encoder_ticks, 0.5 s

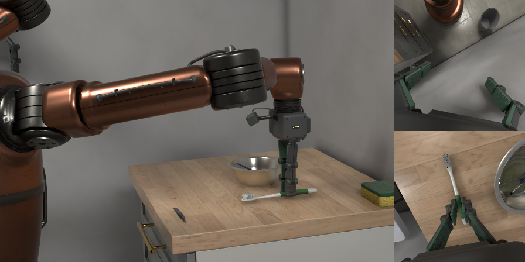R joints 70 94 -65 101 99 -83 68, 559 -546 29, 0 0 -100, 70 71 0, 14. L joints 140 -6 105 110 56 98 104, 516 349 275, 0 0 -100, 0 100 0, 138. Torso joints 301. Camera -804 -1120 480, 84 50 -21, 51 -86 -4
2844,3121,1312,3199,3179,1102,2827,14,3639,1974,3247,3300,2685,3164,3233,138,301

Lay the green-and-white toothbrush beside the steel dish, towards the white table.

2837,3120,1310,3201,3175,1112,2829,0,3639,1974,3247,3300,2685,3163,3233,138,301
